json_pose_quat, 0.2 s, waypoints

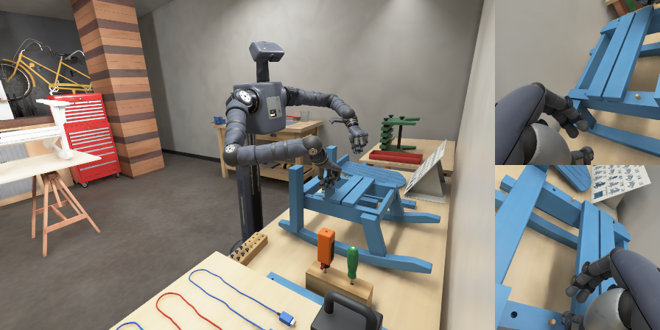R 518 -212 255, 0 0 -100, 24 97 0, 16, tips 15 31 125, 24 62 126, 6 63 125, -10 40 66, -22 39 59. L 506 178 311, 12 -12 -99, -72 68 -17, 17, tips 15 -31 124, 24 -62 125, 6 -63 125, -10 -40 66, -21 -39 60. Base. Camera 915 -1110 664, -65 70 -30, 75 66 -7
{"right": {"position": [0.518, -0.212, 0.255], "rotation": [0.001, 0.120, 0.993, -0.001], "gripper": 0.016, "thumb": [0.015, 0.031, 0.125], "index": [0.024, 0.062, 0.126], "middle": [0.006, 0.063, 0.125], "ring": [-0.010, 0.040, 0.066], "little": [-0.022, 0.039, 0.059]}, "left": {"position": [0.506, 0.178, 0.311], "rotation": [0.033, -0.394, 0.915, -0.080], "gripper": 0.017, "thumb": [0.015, -0.031, 0.124], "index": [0.024, -0.062, 0.125], "middle": [0.006, -0.063, 0.125], "ring": [-0.010, -0.040, 0.066], "little": [-0.021, -0.039, 0.060]}, "base": [0.000, 0.000, 0.000]}

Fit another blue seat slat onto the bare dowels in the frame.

{"right": {"position": [0.518, -0.212, 0.254], "little": [-0.021, 0.039, 0.059]}, "left": {"position": [0.503, 0.178, 0.305], "rotation": [0.033, -0.384, 0.919, -0.078], "gripper": 0.019, "thumb": [0.015, -0.028, 0.124], "index": [0.024, -0.065, 0.125], "middle": [0.006, -0.065, 0.125], "ring": [-0.010, -0.040, 0.067]}}
